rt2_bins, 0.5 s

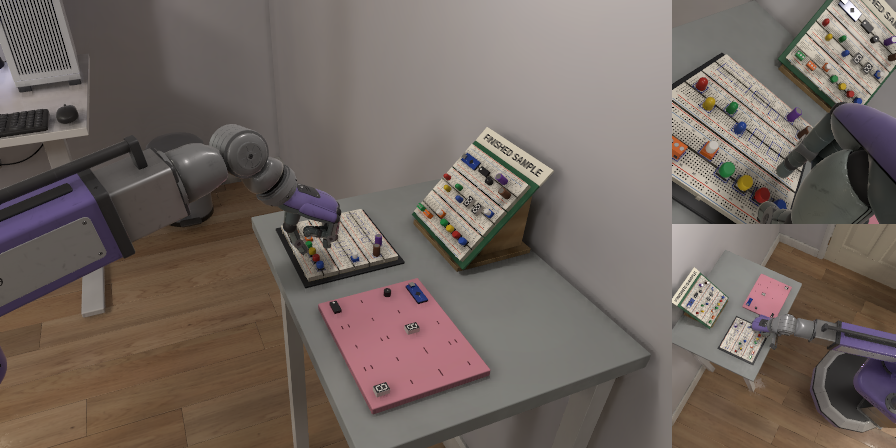R 606 339 851, 0 0 -100, 96 29 0, 8, tips 16 27 121, 15 68 123, 7 33 78, -8 30 73, -17 31 64. Camera 597 -387 1379, 5 83 -56, 100 -7 -1

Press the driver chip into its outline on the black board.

0 128 128 129 128 128 128 227 128 128 128 128 128 128 128 130 132 127 129 132 128 129 132
